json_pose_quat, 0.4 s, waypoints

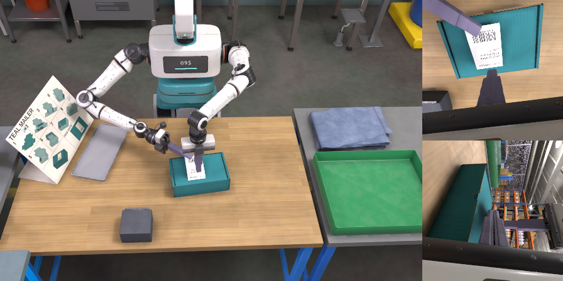R 500 6 110, 53 84 -14, 21 3 98, 0. L 597 43 146, 10 1 -100, -13 99 0, 0. Base. Camera 1662 7 1491, -67 5 -74, 5 100 2
{"right": {"position": [0.500, 0.006, 0.110], "rotation": [0.130, 0.267, 0.706, 0.643], "gripper": 0.000}, "left": {"position": [0.597, 0.043, 0.146], "rotation": [0.050, -0.065, 0.997, 0.002], "gripper": 0.000}, "base": [0.000, 0.000, 0.000]}

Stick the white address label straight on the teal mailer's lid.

{"right": {"position": [0.493, 0.005, 0.094], "rotation": [0.131, 0.267, 0.706, 0.642]}, "left": {"position": [0.595, 0.033, 0.101], "rotation": [0.051, -0.065, 0.997, 0.002]}}
